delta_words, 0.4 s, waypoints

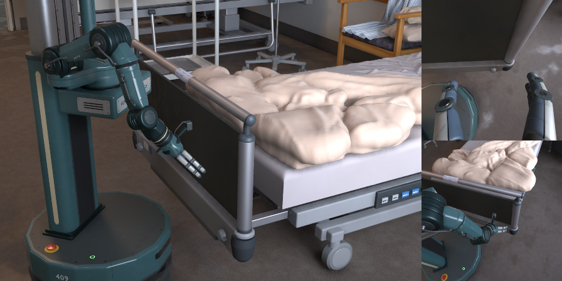R -61 773 1573, 58 76 29, 44 0 -90, 106, tips 0 -63 122, 10 62 123, -10 62 123. Camera 1391, 0 41 91, 100 0 0

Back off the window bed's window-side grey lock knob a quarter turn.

R down 92 away 1
